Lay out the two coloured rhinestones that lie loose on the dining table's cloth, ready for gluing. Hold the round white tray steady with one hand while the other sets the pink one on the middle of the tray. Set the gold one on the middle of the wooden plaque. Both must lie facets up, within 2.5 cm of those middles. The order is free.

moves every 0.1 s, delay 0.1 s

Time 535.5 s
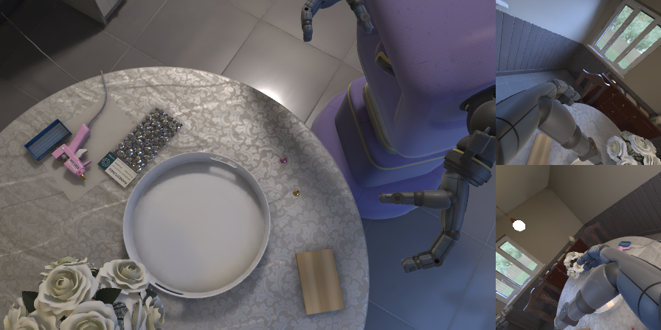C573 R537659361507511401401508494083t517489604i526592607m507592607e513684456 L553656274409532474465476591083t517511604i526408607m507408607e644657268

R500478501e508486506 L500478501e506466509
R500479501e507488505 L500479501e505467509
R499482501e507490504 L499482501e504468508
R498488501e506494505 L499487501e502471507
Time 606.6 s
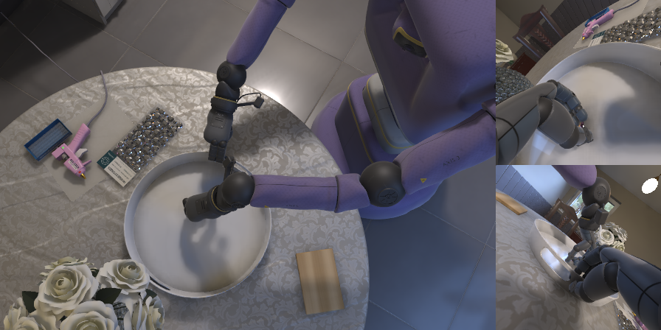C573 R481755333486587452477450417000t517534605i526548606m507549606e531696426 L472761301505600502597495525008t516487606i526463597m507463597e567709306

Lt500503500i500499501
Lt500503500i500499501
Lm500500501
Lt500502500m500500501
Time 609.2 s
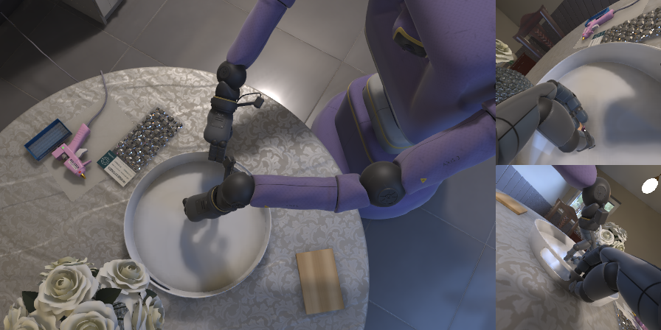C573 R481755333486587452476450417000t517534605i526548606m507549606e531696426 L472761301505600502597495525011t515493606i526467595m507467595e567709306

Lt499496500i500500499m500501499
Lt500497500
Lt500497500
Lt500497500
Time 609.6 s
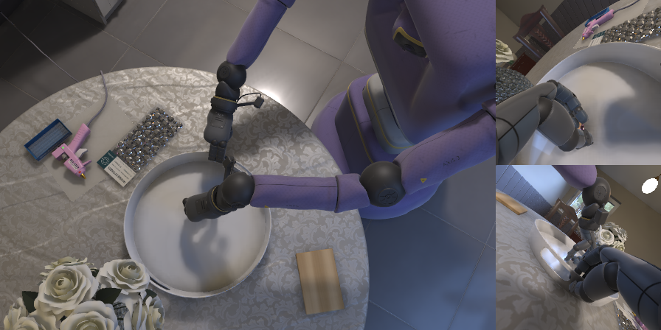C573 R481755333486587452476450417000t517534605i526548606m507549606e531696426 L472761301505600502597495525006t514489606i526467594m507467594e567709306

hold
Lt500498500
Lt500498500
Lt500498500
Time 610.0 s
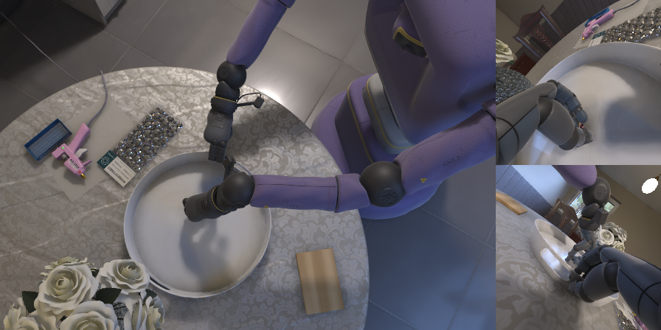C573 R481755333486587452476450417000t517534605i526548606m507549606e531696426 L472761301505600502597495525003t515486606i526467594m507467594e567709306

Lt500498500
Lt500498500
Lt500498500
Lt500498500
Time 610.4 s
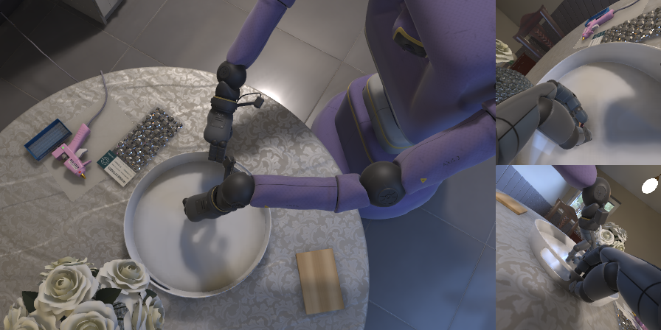C573 R481755333486587452476450417000t517534605i526548606m507549606e531696426 L472761301505600502597495525001t515484606i526467594m507467594e567709306

Lt500498500
Lt500498500
Lt500498500m500501499
L502497500t500498500
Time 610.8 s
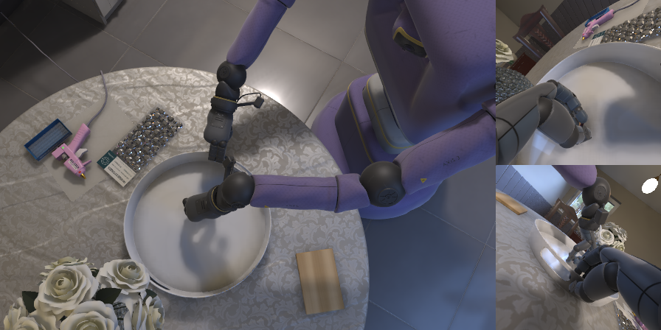C573 R481755333486587452476450417000t517534605i526548606m507549606e531696426 L472761301505600502597495525000t515482606i526467594m507467594e567709306

L501497498t500498500
Lt500498500
Lt500498500
Lt500498500
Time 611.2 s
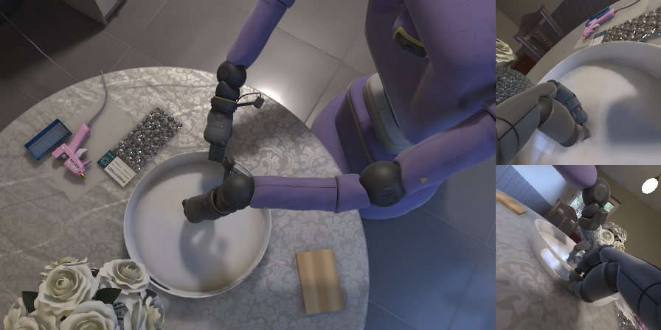C573 R481755333486587452476450417000t517534605i526548606m507549606e531696426 L471760300505600502597495525000t515480606i526468594m507468594e567709306

Lt500498500
L501498498t501498500
L500498495t501498500
L500497492t501498500
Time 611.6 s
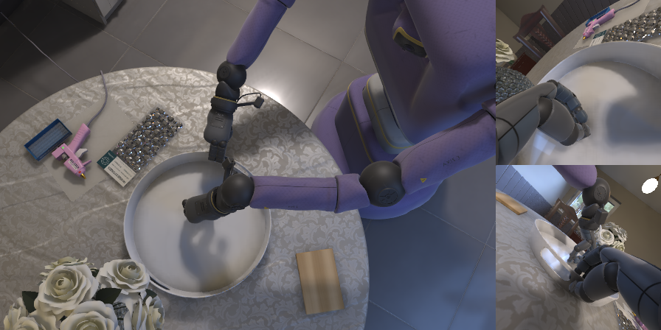C573 R481755333486587452476450417000t517534605i526548606m507549606e531696426 L471761299505600502597495525000t516478606i526468594m507468594e567708306

L500497491t500497500
L500498492
L500499494t500498500
L500498496t500497500
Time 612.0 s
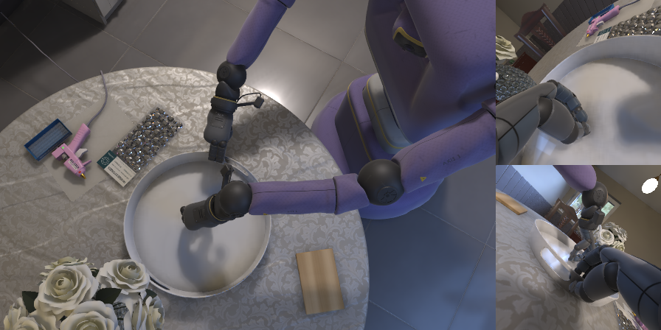C573 R481755333486587452476450417000t517534605i526548606m507549606e531696426 L471760295505600502597495524000t516476606i526468594m507468594e565706306

L501498498
Lt500497499
Lm500501500
Lt500497499
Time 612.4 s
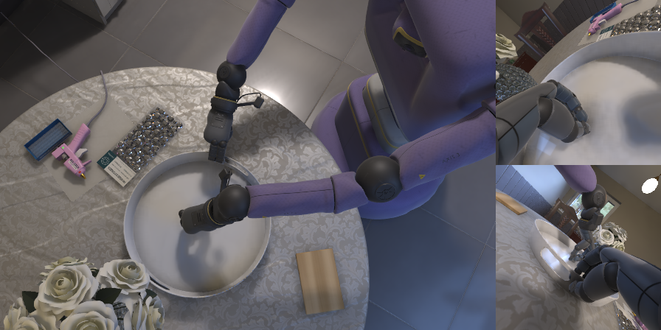C573 R481755333486587452476450417000t517534605i526548606m507549606e531696426 L470761294505600502597495524000t516475606i526467594m507467594e564704307

hold
Lt500497500
hold
hold
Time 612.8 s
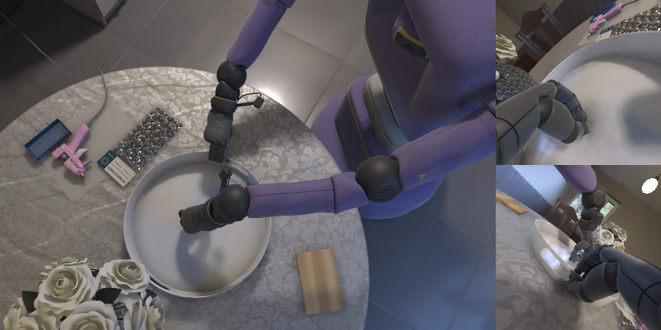C573 R481755333486587452476450417000t517534605i526548606m507549606e531696426 L470761294505600502597495524000t516475606i526467594m507467594e564704307

hold
hold
Lt501503500i500503498m500503498
hold
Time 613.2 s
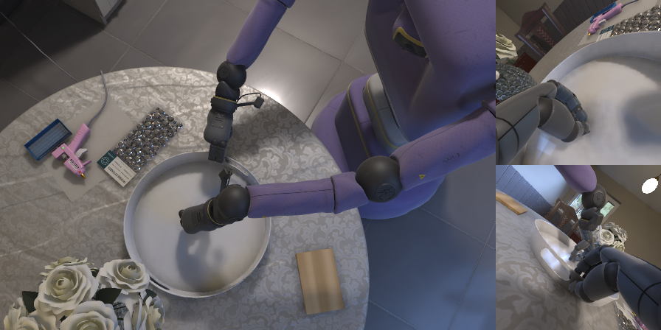C573 R481755333486587452476450417000t517534605i526548606m507549606e531696426 L470761294505600502597495524000t516474606i526467594m507467594e564704307

Lt501503500
L503497502t501504500i500501498m500502497
Lt501505500m500502498
L503498501t501505500i500501499
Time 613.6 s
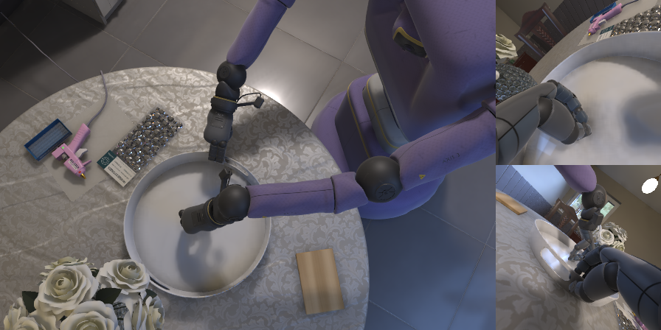C573 R481755333486587452476450417000t517534605i526548606m507549606e531696426 L470760294505600502597495524000t517478606i526470592m507470592e564705307

Lt499504500i500501499m500502498
Lt499504500
hold
Lt499501500
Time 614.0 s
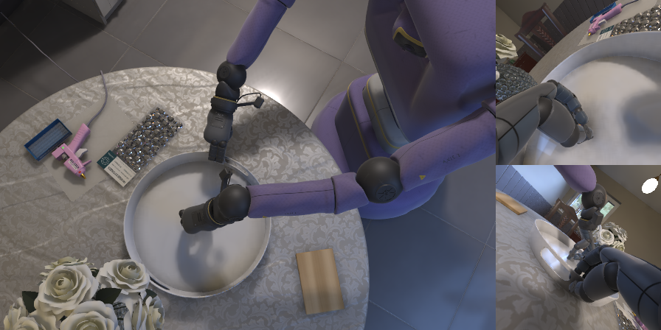C573 R481755333486587452476450417000t517534605i526548606m507549606e531696426 L470761294505600502597495524000t517484606i526471590m507471590e564705307

Li500500499
hold
Lm500500499
hold
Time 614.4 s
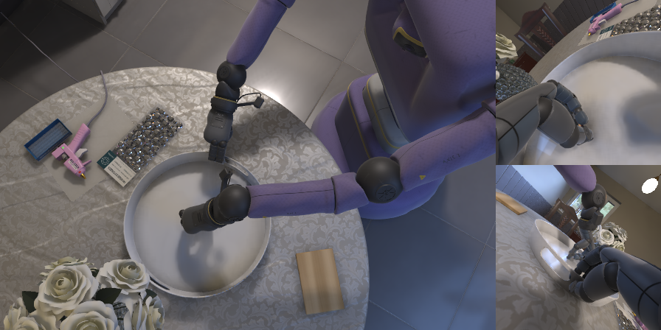C573 R481755333486587452476450417000t517534605i526548606m507549606e531696426 L470761294505600502597495525000t516485606i526472590m507472590e564705307

Lt503503500i500498502m500498502
hold
Li500498502m500498502
Lt502501500i500498502m500498502
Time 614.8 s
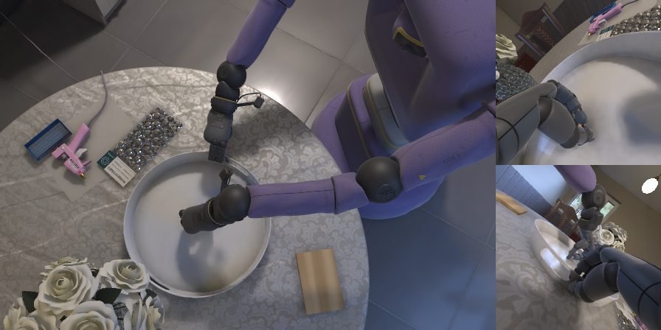C573 R481755333486587452476450417000t517534605i526548606m507549606e531696426 L470761294505600502597495524001t518487606i526470591m507470591e564705307

Lt502501500i500498502m500498502
Li500498502m500498502
Lt502501500i500497502m500497502
Li500497502m500497502
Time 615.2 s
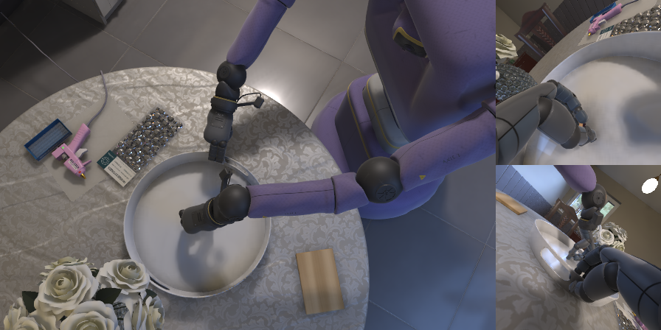C573 R481755333486587452476450417000t517534605i526548606m507549606e531696426 L470761294505600502597495524004t521488606i526468593m507468593e564705307

Lt502500500i500497502m500497502
Li500498502m500498502
hold
Lt501500500i500499501m500499501
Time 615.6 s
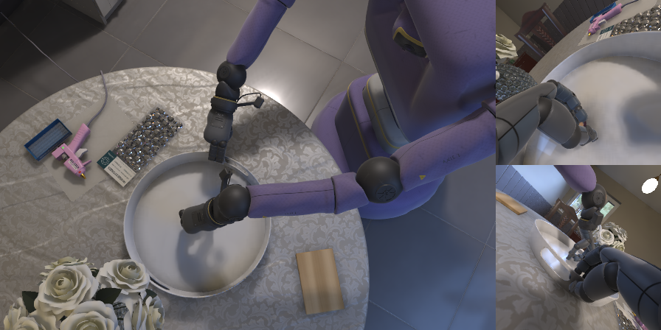C573 R481755333486587452476450417000t517534605i526548606m507549606e531696426 L470761294505600502597495524008t522488606i526465595m507465595e564705307

Lt501500500i500499501m500499501
Li500499501
Lt501500500i500499501
Li500499501m500500501
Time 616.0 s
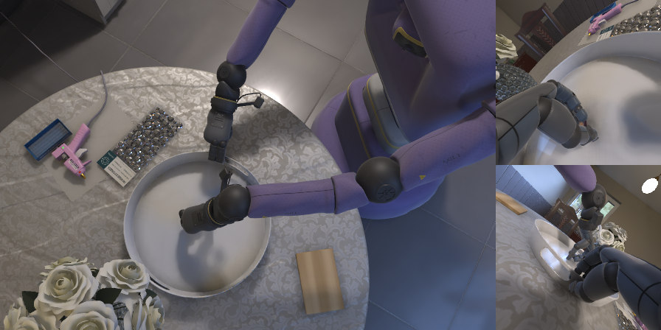C573 R481755333486587452476450417000t517534605i526548606m507549606e531696426 L470761294505600502597495524009t523488606i526464596m507464596e564705307

Lt501500500m500500501
Li500499501m500500501
Li500499501m500500501
Lt501500500i500499501m500500501
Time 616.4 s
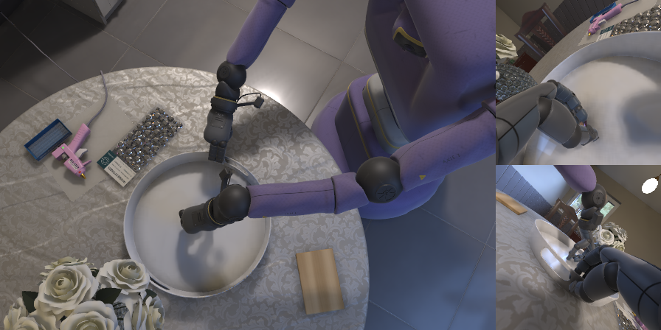C573 R481755333486587452476450417000t517534605i526548606m507549606e531696426 L470761294505600502597495524010t524488606i526463597m507463597e564705307

Li500499501m500500501
Li500499501m500500501
Lt501500500i500499501m500500501
Li500499501m500500501
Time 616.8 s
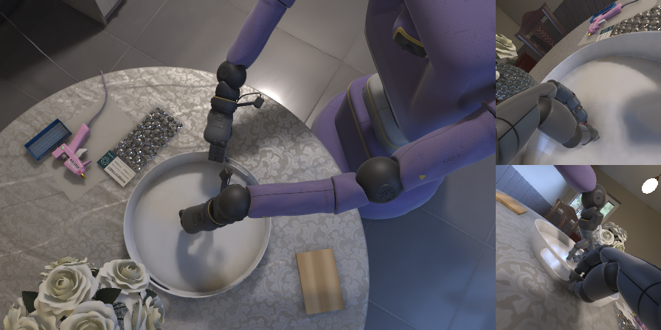C573 R481755333486587452476450417000t517534605i526548606m507549606e531696426 L470761294505600502597495524011t525489606i526462599m507462599e564705307

Li500499501m500499501
Lt501500500
hold
hold
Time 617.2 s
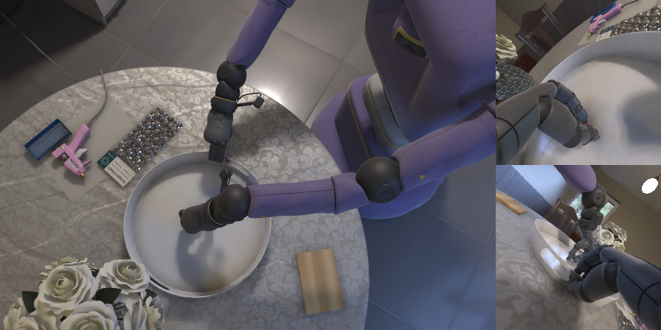C573 R481755333486587452476450417000t517534605i526548606m507549606e531696426 L470761294505600502597495524012t526489606i526461600m507461600e564705307

Lt501500500
hold
hold
Lt501500500
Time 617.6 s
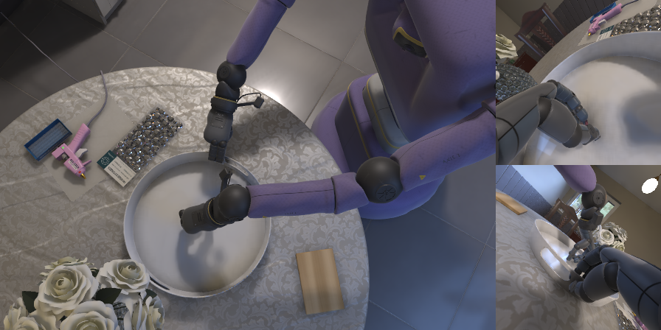C573 R481755333486587452476450417000t517534605i526548606m507549606e531696426 L470761294505600502597495524012t527489606i526461600m507461600e564705307

Rt500515494
hold
Lt501500500
hold
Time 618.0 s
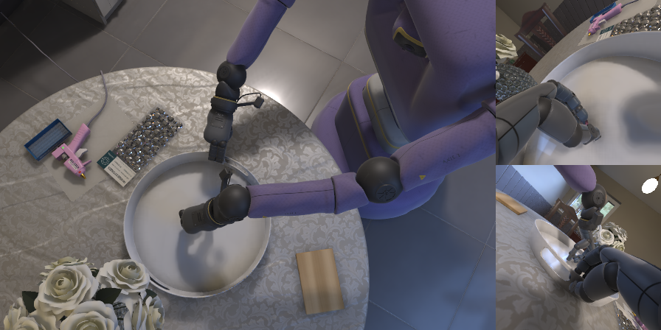C573 R481755333486587452476450417000t517534605i526549606m507549606e531696426 L470761294505600502597495524012t527489606i526461600m507461600e564705307

hold
Lt501500500
Li500503498m500503498
hold
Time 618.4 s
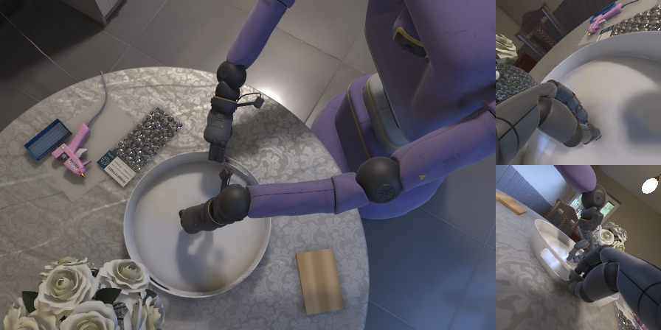C573 R481755333486587452476450417000t517534605i526549606m507549606e531696426 L470761294505600502597495524012t528489606i526461600m507461600e564705307

Li500503498m500503498
Lt501500500i500503498m500503498
Li500503498m500503498
Li500503498m500503498
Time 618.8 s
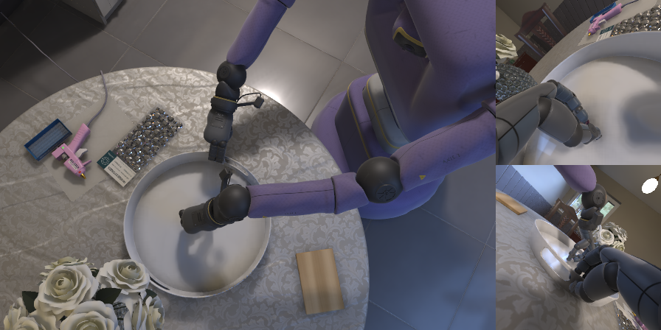C573 R481755333486587452476450417000t517534605i526549606m507549606e531696426 L470761294505600502597495524009t529489606i526465598m507465598e564705307

Lm500503498
Lt501500500i500501499m500502498
hold
Li500500499
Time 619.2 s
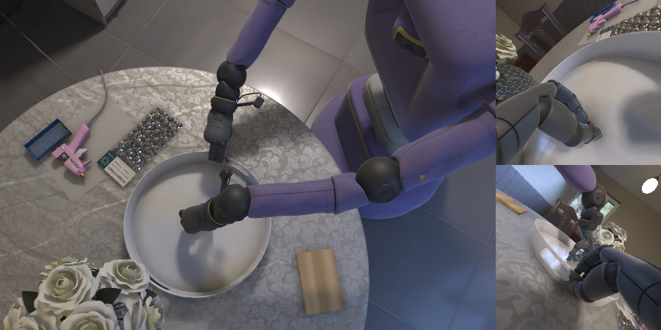C573 R481755333486587452476450417000t517534605i526549606m507549606e531696426 L470761294505600502597495524006t529489606i526468596m507468596e564705307

Lm500501499
Lt501500500i500500499m500501499
Lm500501499
Lm500501499
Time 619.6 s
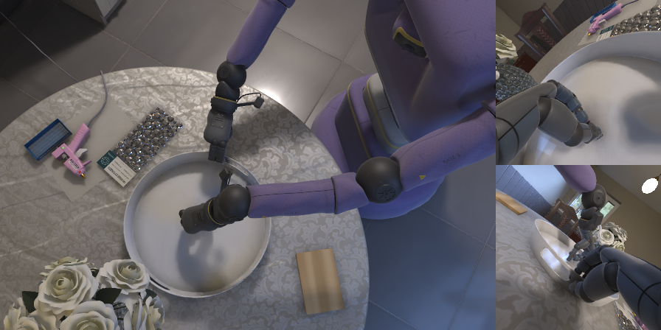C573 R481755333486587452476450417000t517534605i526549606m507549606e531696426 L470761294505600502597495524005t530489606i526468594m507468594e564705307

Lt501496500i500500499m500501499
Lm500501499
Lt501497500m500501499
Li500500499m500501499
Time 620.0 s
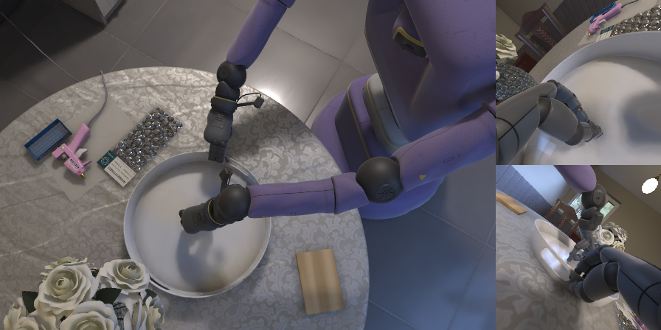C573 R481755333486587452476450417000t517534605i526549606m507549606e531696426 L470761294505600502597495524002t531487606i526469593m507469593e564705307

Lm500501499
Lm500501499
Li500500499m500501499
Lt501500500m500501499
Lm500501499
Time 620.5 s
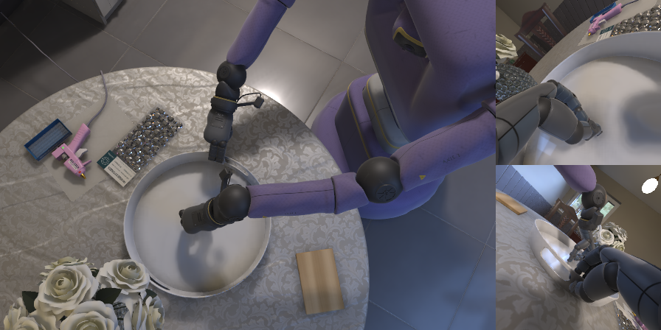C573 R481755333486587452476450417000t517534605i526549606m507549606e531696426 L470761294505600502597495524001t532486606i526469592m507469592e564705307

hold
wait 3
Lt501500500
hold
hold
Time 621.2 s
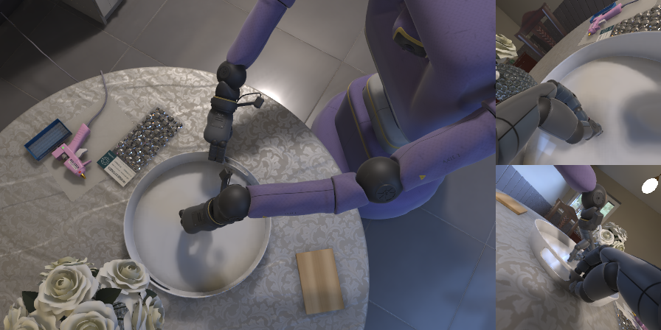C573 R481755333486587452476450417000t517534605i526549606m507549606e531696426 L470761294505600502597495524001t533486606i526470592m507470592e564705307

Rt502515494
hold
hold
Lt500495499i500498502m500498502
Lt501494499
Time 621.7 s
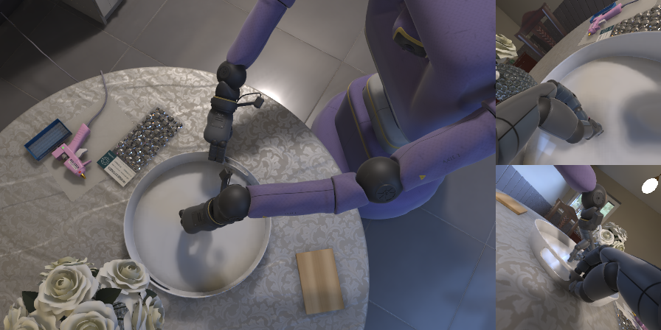C573 R481755333486587452476450417000t517534605i526548606m507549606e531696426 L470761294505600502597495524001t534486606i526470592m507470592e564705307

Li500497502m500497502
Lt501497500i500497502m500497502
Lt501498500i500497502m500497502
Li500497502m500497502
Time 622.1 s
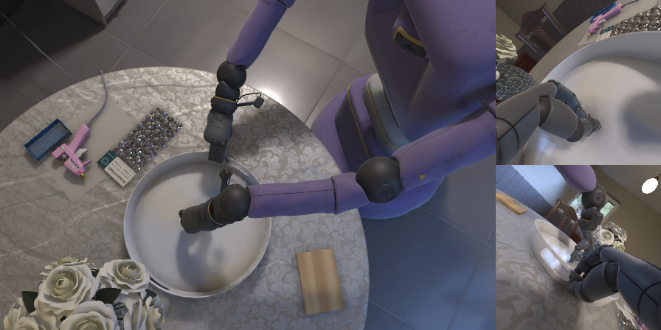C573 R481755333486587452476450417000t517534605i526548606m507549606e531696426 L470761294505600502597495524000t535480605i526466594m507466594e564705307

Li500497502m500497502
hold
Li500497502m500498502
Lt501501500
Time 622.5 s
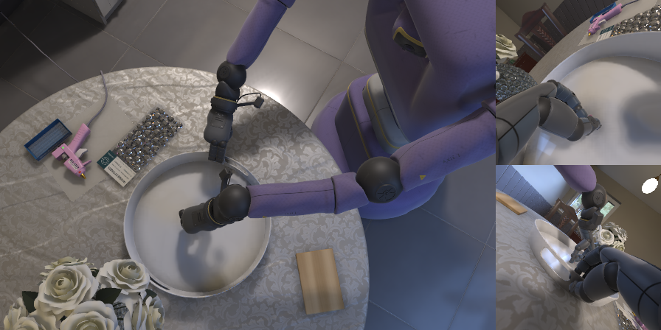C573 R481755333486587452476450417000t517534605i526548606m507549606e531696426 L470760294505600502597495524000t535479605i526464596m507464596e564705307

Li500498502
hold
Lt501501500
Lt501500500i500500501m500500501
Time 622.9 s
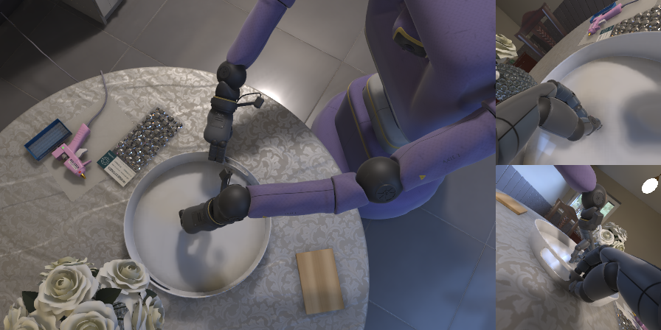C573 R481755333486587452476450417000t517534605i526548606m507549606e531696426 L470761294505600502597495524003t536480605i526462598m507462598e564705307

hold
Lt501499500
Li500499501m500500501
hold
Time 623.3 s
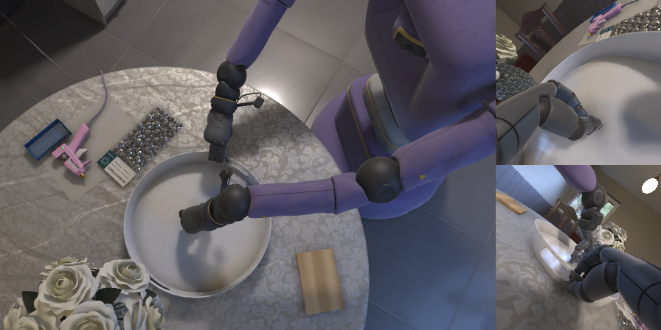C573 R481755333486587452477450417000t517534605i526548606m507549606e531696426 L470761294505600502597495524003t537480605i526462599m507462599e564705307

Lt501495499i500497502m500497502
Lt501494499
Lt501494499i500497502m500497502
Lt500494499i500497502m500497502
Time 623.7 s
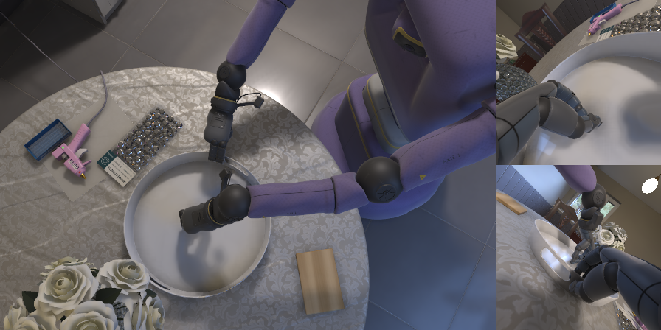C573 R481755333486587452476450417000t517534605i526549606m507549606e531696426 L470760294505600502597495524002t538476605i526459601m507459601e564705307

Lt500495499
Lt500497499i500498501m500498501
Lt501501500i500499501m500499501
Lt501504501i500501501
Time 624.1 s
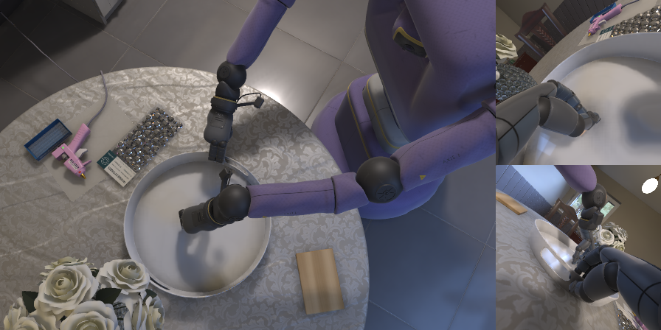C573 R481755333486587452476450417000t517534605i526548606m507549606e531696426 L470760294505600502597495524000t539472604i526457602m507457602e564705307

hold
Lt501502500i500502499m500501499
Lt500501500i500501499m500501499
hold
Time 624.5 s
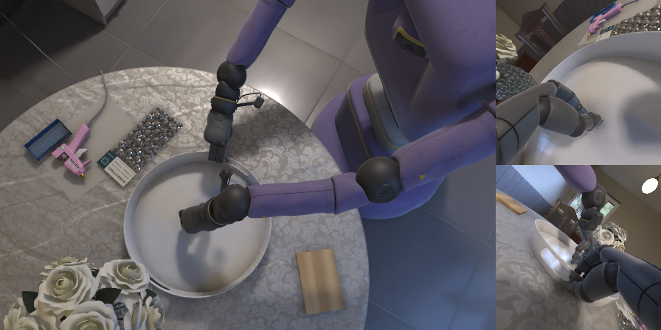C573 R481755333486587452476450417000t517534605i526548606m507549606e531696426 L470761294505600502597495525003t540476605i526457602m507457602e564705307

Lt500499500
hold
Lt495502501i500503498m500503498
hold
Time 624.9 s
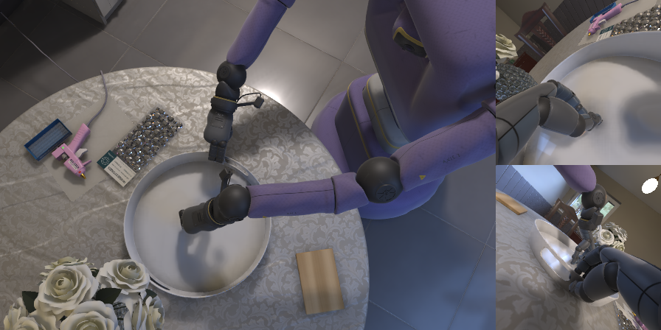C573 R481755333486587452477450417000t517534605i526549606m507549606e531696426 L470761294505600502597495524003t540476605i526458602m507458602e564705307

Lt495501500i500503498m500503498
Lt495501500i500503498m500503498
Lt495501500i500503498m500503498
Lt495502500i500503498m500503498
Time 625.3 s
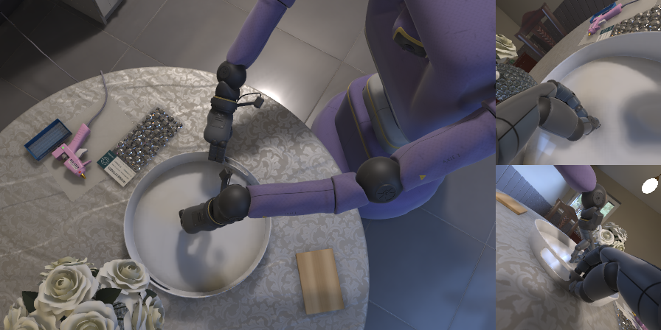C573 R481755333486587452477450417000t517534605i526548606m507549606e531696426 L470761294505600502597495524002t534478605i526461600m507461600e564705307

Lt495502501i500503498m500503498
Lt496500501i500503498m500503498
Lt496497501i500503498m500503498
Lt497497500
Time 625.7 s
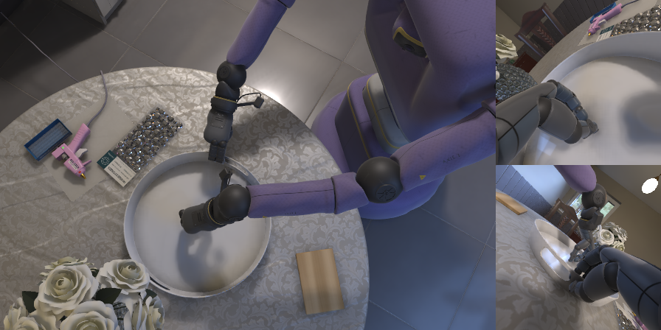C573 R481755333486587452476450417000t517534605i526548606m507549606e531696426 L470761294505600502597495524000t528481606i526465597m507465597e564705307

Lt498497500i500501499m500502498
Lt499500500i500499500m500500499
Lt501501500m500499500
hold
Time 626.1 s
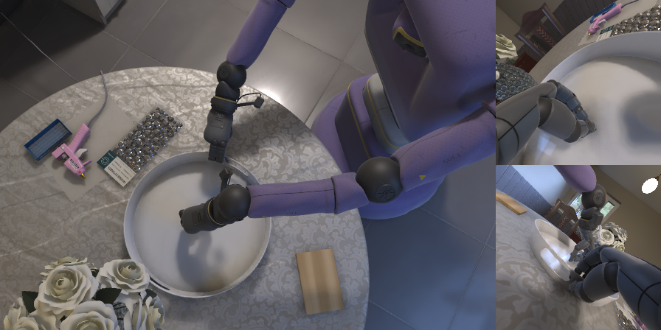C573 R481755333486587452477450417000t517534605i526548606m507549606e531696426 L470761294505600502597495524000t526478606i526466596m507466596e564705307

hold
hold
hold
hold
hold
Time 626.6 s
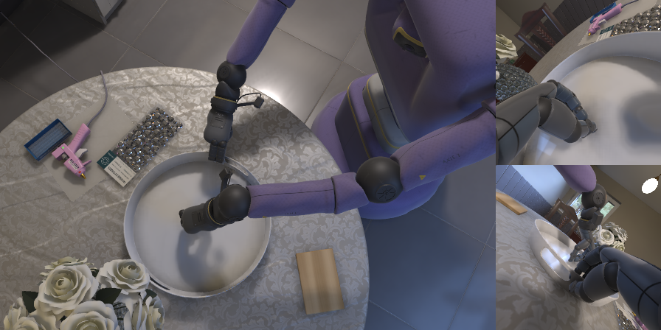C573 R481755333486587452477450417000t517534605i526548606m507549606e531696426 L470761294505600502597495524000t527479606i526465596m507465596e564705307

hold
hold
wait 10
Lt495503500
Lt495504500
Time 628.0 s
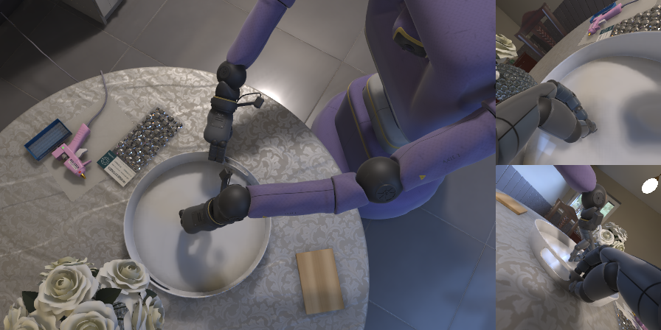C573 R481755333486587452476450417000t517534605i526548606m507549606e531696426 L470761294505600502597495524000t527479606i526465596m507465596e564705307

Lt495504500
Lt497504500
Lt498505500
Lt498505500
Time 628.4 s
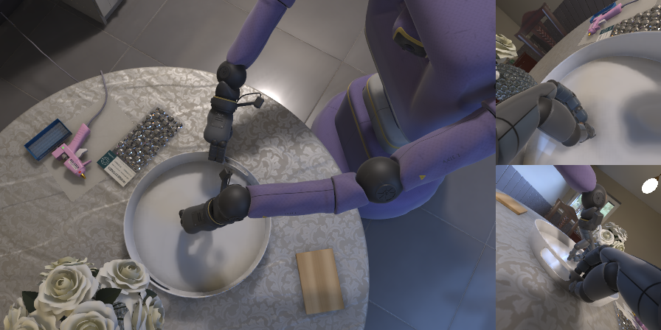C573 R481755333486587452476450417000t517534605i526548606m507549606e531696426 L470761294505600502597495524003t521484606i526465596m507465596e564705307

hold
hold
hold
Lt498496500
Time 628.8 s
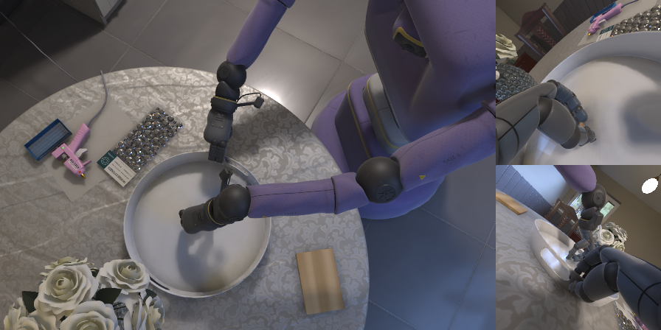C573 R481755333486587452476450417000t517534605i526548606m507549606e531696426 L470761294505600502597495524007t520488606i526465596m507465596e564705307

Lt496496500
Lt497496500
Lt497496500
Lt498496500
